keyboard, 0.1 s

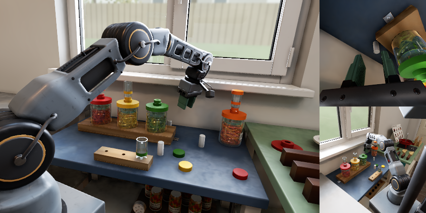R 117 199 772, -18 97 17, -72 -1 -70, 34. Base. Camera 338, 1 27 96, 100 -5 0

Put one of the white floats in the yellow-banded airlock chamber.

> d5 f14 q2
